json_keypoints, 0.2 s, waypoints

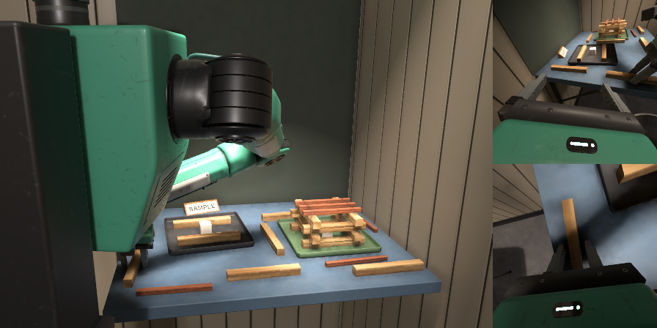R 348 40 18, 41 7 -91, 18 -98 0, 40. L 446 243 112, 57 -79 -24, -81 -49 -30, 110. Base. Camera -540 -313 510, 96 8 -25, 8 -100 0
{"right": {"points": [299.5, 31.6, 127.5, 342.9, 69.9, 18.2, 353.6, 11.0, 18.2]}, "left": {"points": [378.1, 337.9, 141.1, 393.3, 211.2, 92.7, 499.2, 275.5, 132.3]}, "base": [0.0, 0.0, 0.000]}

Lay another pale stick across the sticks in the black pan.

{"right": {"points": [299.4, 31.5, 127.7, 346.5, 50.2, 18.4, 350.0, 30.5, 18.4]}, "left": {"points": [378.0, 338.1, 141.0, 393.3, 211.4, 92.6, 499.1, 275.7, 132.3]}, "base": [0.1, 0.1, 0.000]}
